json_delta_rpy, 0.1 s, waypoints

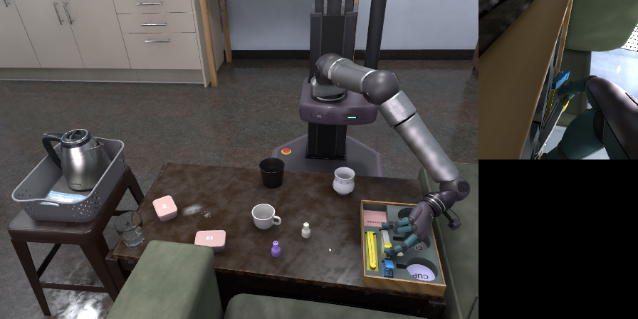R 641 186 53, 6 -88 -46, 99 -1 15, 96, tips 15 -12 123, 24 103 125, 6 107 125, -10 41 59, -22 41 53. Base. Camera 1445 7 908, -78 -22 -59, -21 97 -9

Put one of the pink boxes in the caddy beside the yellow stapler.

{"arm": {"position": {"x": -0.4, "y": 2.0, "z": 2.0}, "grip": 0.99, "thumb": {"thumb_x": 0.0, "thumb_y": -0.8, "thumb_z": -0.2}, "index": {"index_x": 0.0, "index_y": 2.2, "index_z": -0.8}, "middle": {"middle_x": 0.0, "middle_y": -1.0, "middle_z": 1.0}, "ring": {"ring_x": 0.0, "ring_y": -0.8, "ring_z": 4.8}, "little": {"little_x": 1.1, "little_y": -1.7, "little_z": 4.3}}, "base": {"forward": -0.2, "left": -0.3, "turn_left": 0.0}}
